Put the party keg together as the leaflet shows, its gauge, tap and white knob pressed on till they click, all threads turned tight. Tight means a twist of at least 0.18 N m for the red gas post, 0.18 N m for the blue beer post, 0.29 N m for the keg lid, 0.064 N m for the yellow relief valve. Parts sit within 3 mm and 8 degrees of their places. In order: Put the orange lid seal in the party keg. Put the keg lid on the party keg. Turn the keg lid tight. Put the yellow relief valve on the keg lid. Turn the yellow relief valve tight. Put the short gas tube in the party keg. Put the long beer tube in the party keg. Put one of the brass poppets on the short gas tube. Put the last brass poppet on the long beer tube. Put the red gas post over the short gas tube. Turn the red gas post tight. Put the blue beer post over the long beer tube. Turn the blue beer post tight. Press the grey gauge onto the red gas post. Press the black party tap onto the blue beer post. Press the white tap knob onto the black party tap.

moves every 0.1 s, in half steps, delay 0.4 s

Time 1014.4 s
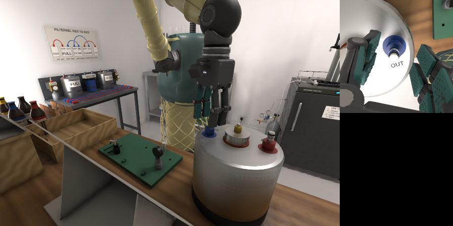C522 R527541350497600499456500590054e467427435

R422548533481480527500
R427556531481480529500e561466529
R433562525479480527500e591472518
R441570521479480527500e620482509
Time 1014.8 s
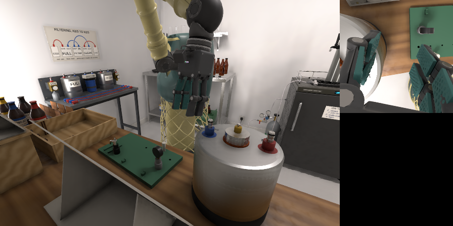C522 R509540357479597486443500582054e466416448

R455574520479482523500e640498494
R469574515481486519500e651516485
R484560509489490512500e619526479
R494546506
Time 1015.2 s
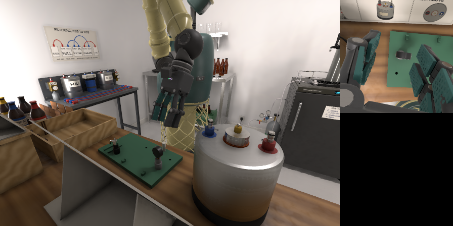C522 R494554362465588467432500573054e483411452

R498526502
hold
R502500500
hold
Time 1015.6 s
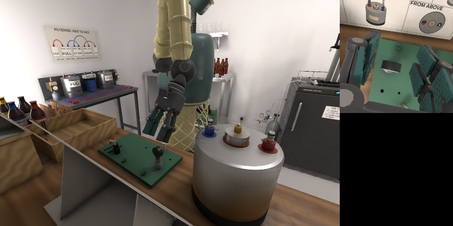C522 R489565364460581457426500568054e504414449

hold
R498514500
R494530500
R494544498
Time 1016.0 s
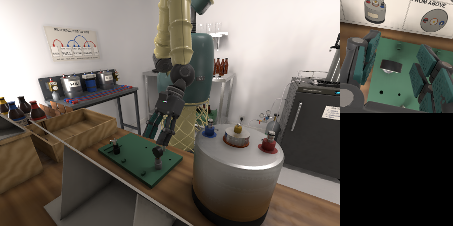C522 R489568364460581457426500568054e507416447

R496550498498498500500
R498544500
R500532502500500500500
R500516502
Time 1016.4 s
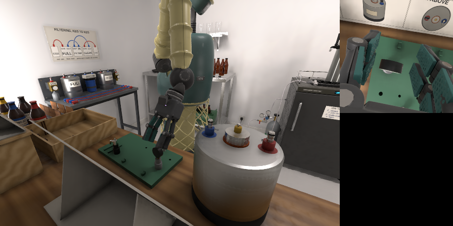C522 R488572364460581457426500568054e508418445

hold
hold
hold
hold
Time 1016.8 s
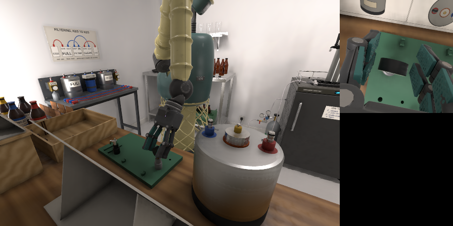C522 R488581364460581457426500567054e510424438

R500500500500500500474
hold
hold
hold
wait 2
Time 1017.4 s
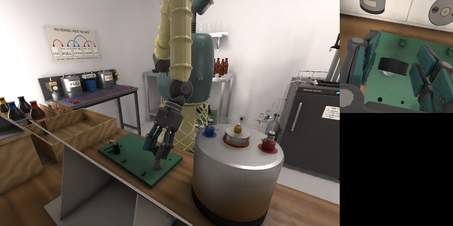C522 R488581364461581457426500567051e510424438

R502492500
R502470500e509482522
R504442500500498500500
R510414498
R516398493500496500500
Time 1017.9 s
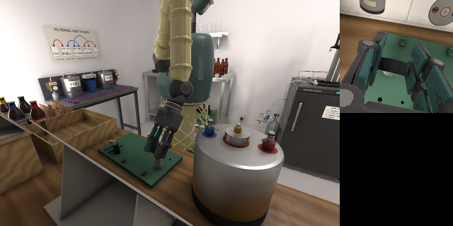C522 R488581364461581457426500567038e510424439

R527396487500494500500
R535400484500494500500
R545404480500494500500
R553408474500494500500
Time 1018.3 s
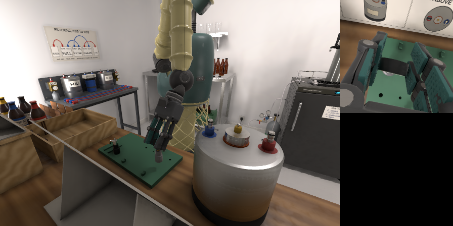C522 R489569364461581456425500567038e509417446

R559412471500494500500
R565418469500494500500
R572424467500494500500
R576430465498494500500
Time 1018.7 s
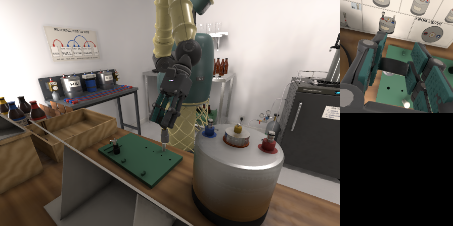C522 R496548360463581454422500563038e497406459

R580436462498494500500
R584442460500494500500
R588450458500494500500e531512481
R590458458498492500500e539514478
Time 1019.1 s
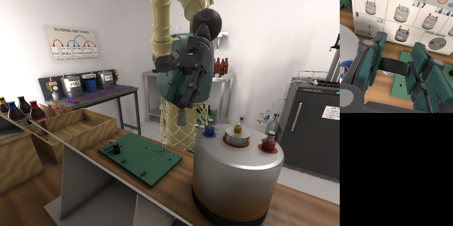C522 R510530354465581453420500560038e491404463

R594466456498492500500e541520472
R596474456500494500500e548528466
R596494454500494500500
R592514456498494498500
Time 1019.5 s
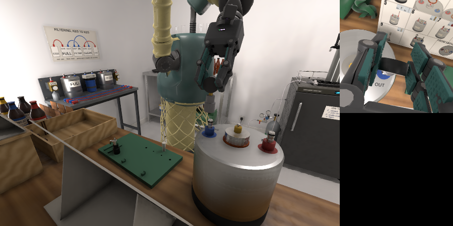C522 R527517345467581452417499556038e495405460

R572538465498494498500
R545550478498496500500
R522546491
R506532498
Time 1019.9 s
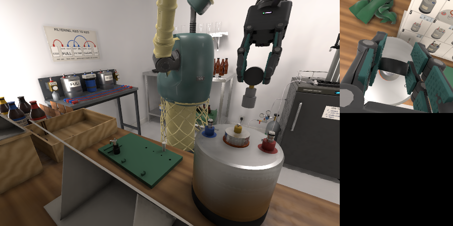C522 R551512334469581450415499552038e508414450

R500516502
hold
hold
hold
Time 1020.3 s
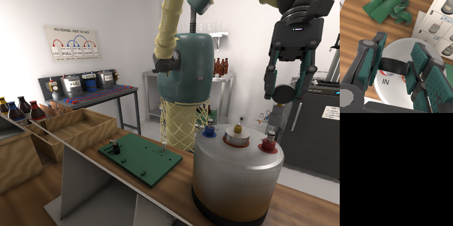C522 R559521329470581449414500550038e514419445

hold
hold
R498500502
hold
hold
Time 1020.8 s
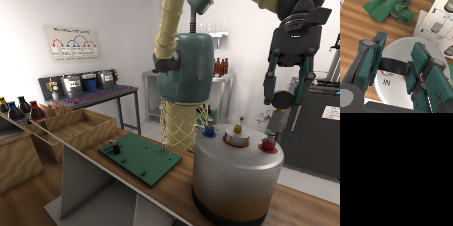C522 R559523329470581449413500550038e514419445

R496502500
R494506498
R496516498
R498522500
R500524500
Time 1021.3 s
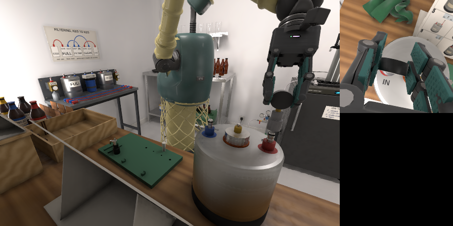C522 R559523330470581449413500550038e514419445

R500524502
R500520502
R500516500
R500514502e510504496
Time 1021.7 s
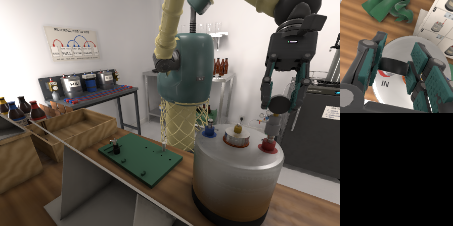C522 R558527329471581449414500550038e515420444

R500518502e510506496
R500520500e506508496
R500518500
hold
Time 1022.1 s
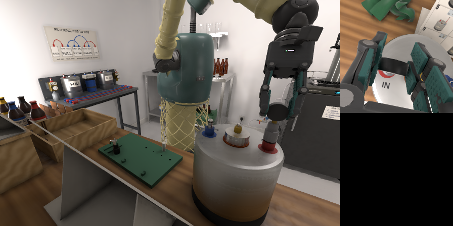C522 R558530329471581449413500550038e516421443

hold
R500508502
R500500502
R500498502
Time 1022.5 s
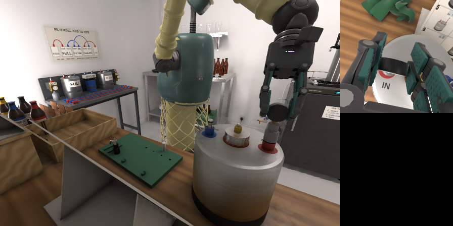C522 R558530329470580448413500550038e517421443

R500496504
hold
hold
R500498502500500500500
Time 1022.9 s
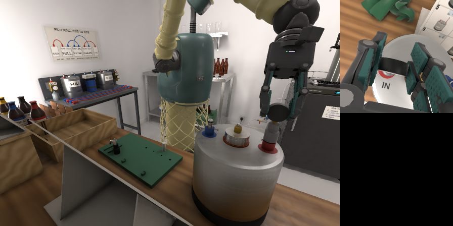C522 R558530329470581449413500550038e517421443

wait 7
R500500500500500500512
hold
hold
hold
hold
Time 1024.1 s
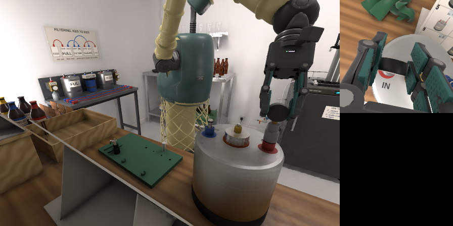C522 R558530329470580449413500550038e517421443

R500498502e473506485
R500500502502500500500e447514472
Re440518465
Re443520467
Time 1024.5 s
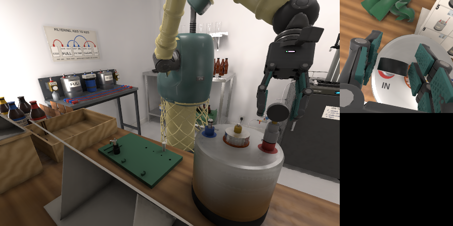C522 R558530329470580449413500550050e517422443

Re445524468
Re445528468
R498500500e445530468
Re447532468
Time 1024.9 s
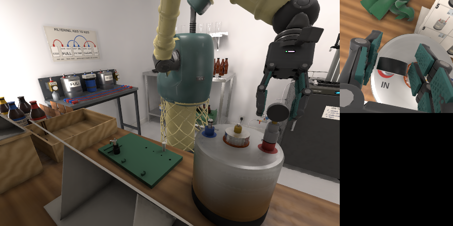C522 R558530329470581449413500550050e505425436

Re449536468
Re451538468
Re453542468
Re455544468
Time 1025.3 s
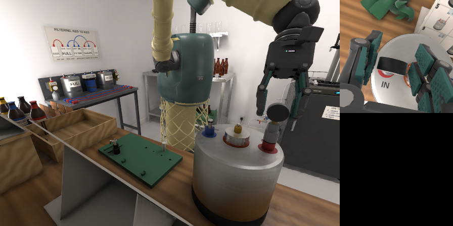C522 R558530329470581449413500550050e496430431

R498502500e457546468
Re459548470
R500496500e465546474
R500474500500502500500e476520491
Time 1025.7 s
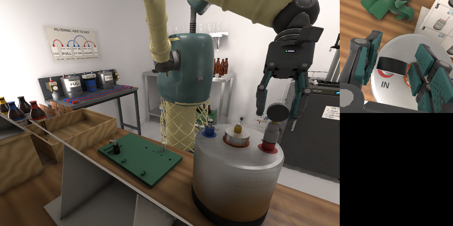C522 R558530329470581449413500550050e486438424

R496450504500500500500
R479436515500496500500
R455442528500492500500
R428472537502480498500
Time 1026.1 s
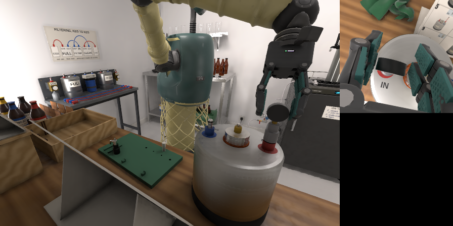C522 R558529329470581449413500550050e477448418

R412504542502470498500
R408520544504466500500
R412526546504464500500
R414530546504462500500
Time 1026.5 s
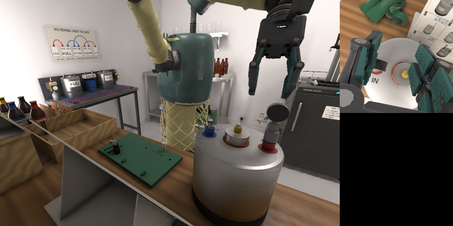C522 R551517333473581448411500546050e469444422

R412532544504462500500
R412532542504464500500
R414536544506464500500
R416534544504462500500
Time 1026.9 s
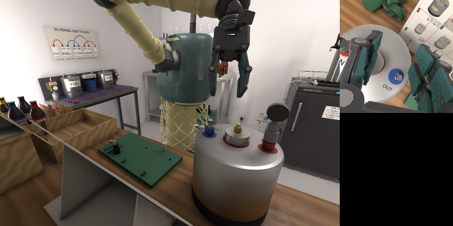C522 R530523344490582444401500517050e433449432

R416536544504462500500
R416538544504464500500
R416540542504464502500
R418540542504462502500
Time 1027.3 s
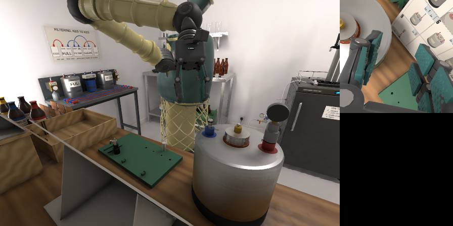C522 R513529352504584445400500492050e412458441

R418540544504462502500
R418544544506464502500
R418544542504464502500
R418546542504462502500
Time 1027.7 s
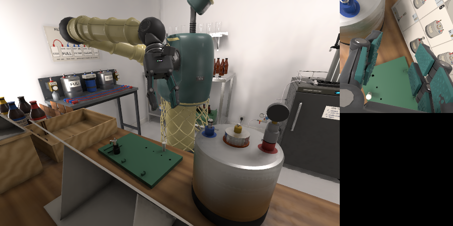C522 R493538363520585451408500461050e383484460

R418548544504462504500
R420548542504464504500
R420550542504464504500
R420554540504464504500e491590562
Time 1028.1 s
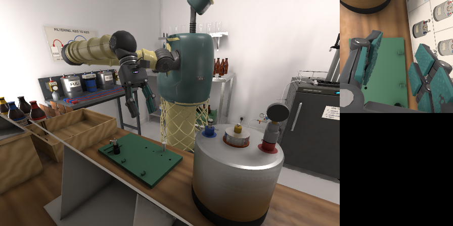C522 R477547371531586459420500440050e372504473

R422558541504466504500
R432558535504474504500
R447556528502482504500
R467546517
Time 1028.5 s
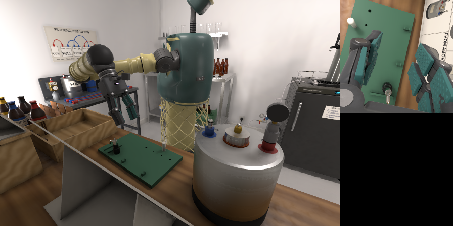C522 R458559382540587472443500418050e366537492

R488534507502498502500
R500516502
R502504500
hold
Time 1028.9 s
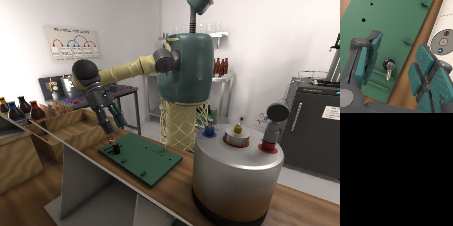C522 R447570387543588478455500411050e366547501

hold
hold
hold
R502500500
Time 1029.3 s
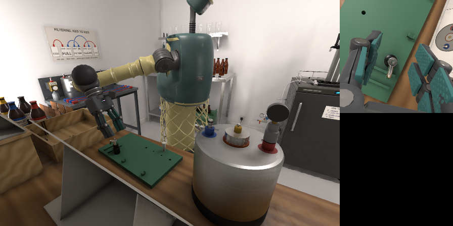C522 R446573388542588479456500410050e366549503

hold
hold
R502498500
hold
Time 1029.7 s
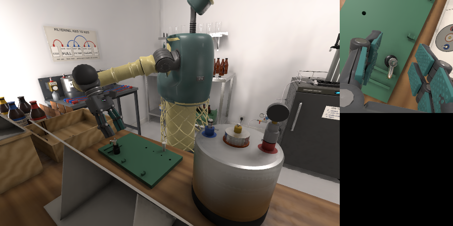C522 R446573388542588479455500410050e366549503

R502502500500500500492
R504518498
R504538496
R504554496
R502558498
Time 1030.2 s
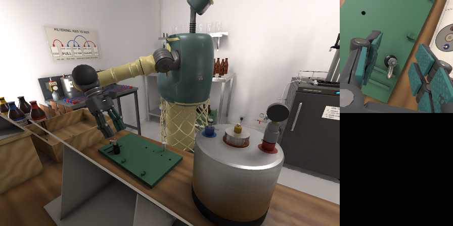C522 R446573388542588479455500410050e366549503

R500546500
R500530502
R502514502
hold
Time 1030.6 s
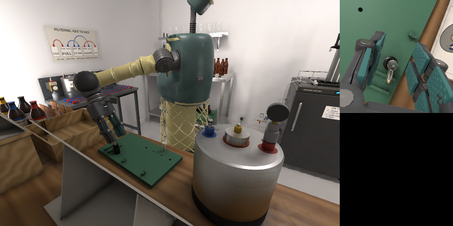C522 R447580387542588479456500410042e366549503

hold
hold
R500498500500498500468
hold
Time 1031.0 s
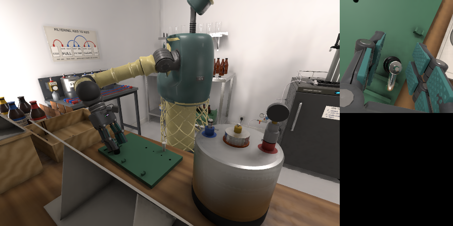C522 R447588387542588479456500410042e366550504

hold
hold
hold
hold
R504486500500502500500
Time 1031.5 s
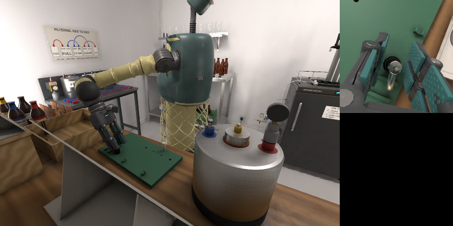C522 R447588387543588480456500410021e366550504

R506462498500504500500
R514434493500514502500
R533412485500530502500
R553404478500542500500
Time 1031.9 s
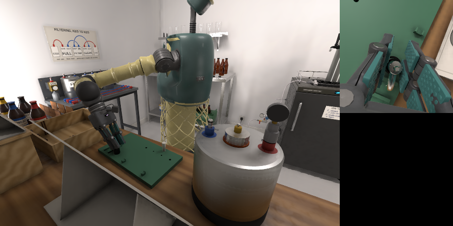C522 R447587387543588479456500410020e366550504

R565408471500548500500
R574416465500550500500
R580422464498550500500
R582432464498550500500
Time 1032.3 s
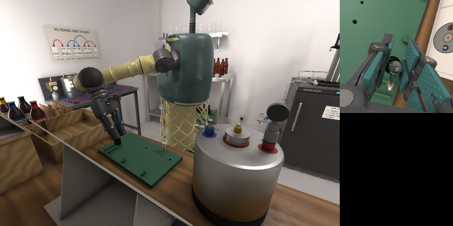C522 R451573384538588473442500418020e365545500

R582438464498548498500
R580442462500548498500e548378412
R582446462500548500500e562392405
R586450460500548500500e575396401
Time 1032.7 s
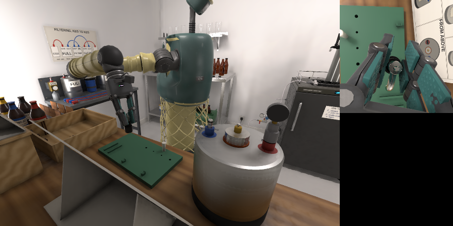C522 R466556377525588461417500445020e367525485

R586452458498548498500
R586452460498548498500
R590452462500548500500
R592456460500550500500
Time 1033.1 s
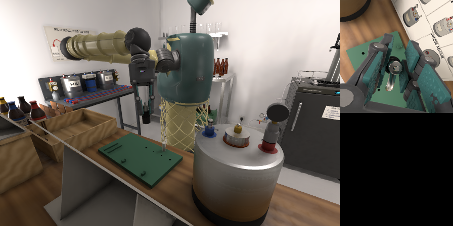C522 R484544369510589454402499478020e377497465

R594462456500550500500
R596466454498550500500
R592476460498542500500
R582486468498528500500
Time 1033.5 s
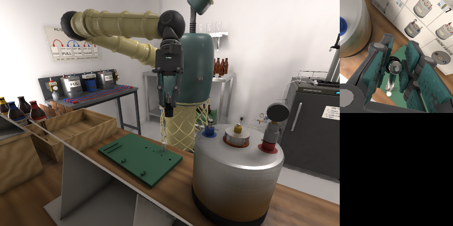C522 R505533358491589454402500520020e405470441

R553502476500516500500
R527516487
R510516494
R502506500
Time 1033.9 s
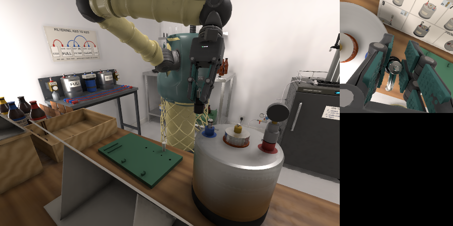C522 R522528350478588459412500547020e427459430

hold
R500498502
hold
hold
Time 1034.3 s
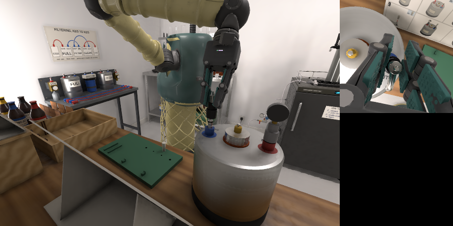C522 R528530347476588460414500551020e437457425

hold
R498500502
hold
hold
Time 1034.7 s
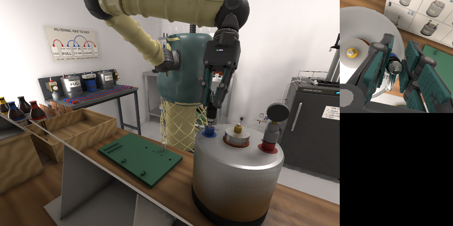C522 R528530347476588460414500551020e437457425

hold
R502502500e498508496
R502506498500502500500
R500516498
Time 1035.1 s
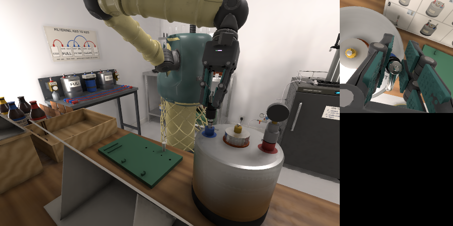C522 R527531347476588460414500551020e436457425

R500522500
R500524500
R502522500
R502520500
R502514502
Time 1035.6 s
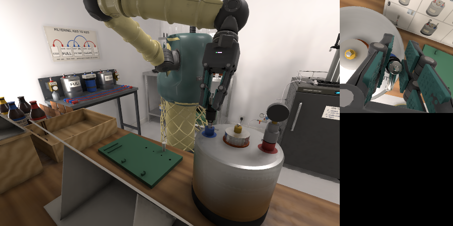C522 R527532347476588460414500552020e437459424

R500512502
R500518500
hold
hold
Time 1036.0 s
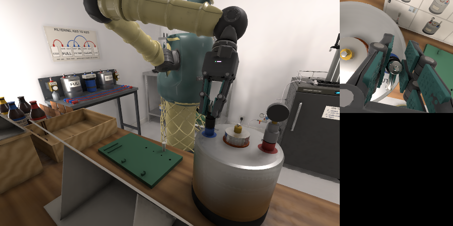C522 R528537347476588460414500551020e437460423

hold
R498508500
R500500500
R500498500
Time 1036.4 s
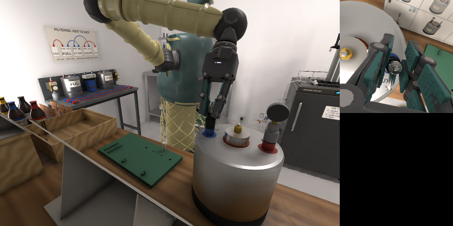C522 R528537347476588460414500551020e437460423

hold
hold
R500496500
R500494500
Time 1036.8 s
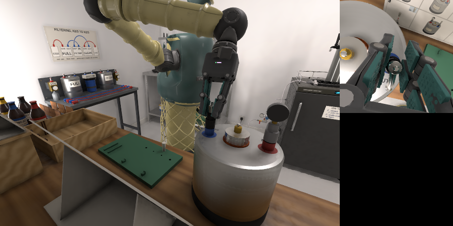C522 R528537347476588460414500551020e437460423

hold
hold
R500498502
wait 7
R500498502500500500516
hold
hold
R502500500
R502494500
